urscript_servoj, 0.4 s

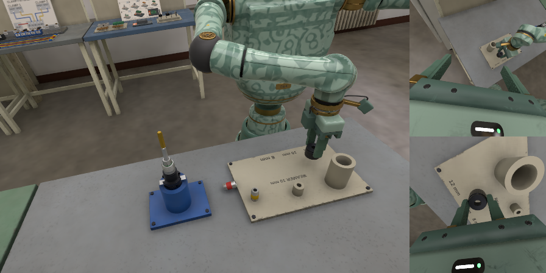R joints 89 16 -94 85 -128 101 -48, 496 -40 920, 0 0 -100, 100 -5 0, 39. L joints 80 59 -30 129 127 -115 -110, 437 225 1224, 56 -38 -73, -55 -84 2, 110. Torso joints 329. Base. Camera 943 -342 1363, -78 2 -62, 9 99 -9
servoj([1.5608, 0.2744, -1.6359, 1.4857, -2.2377, 1.7579, -0.8436]) # right
rq_move(163) # right
servoj([1.3990, 1.0354, -0.5173, 2.2577, 2.2243, -2.0127, -1.9255]) # left
rq_move(0) # left
set_torso([0.329])
set_base([0.000, 0.000, 0.0000])

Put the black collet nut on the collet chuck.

servoj([1.7327, 0.4688, -1.6365, 1.5878, -2.1243, 1.8385, -1.1126]) # right
rq_move(187) # right
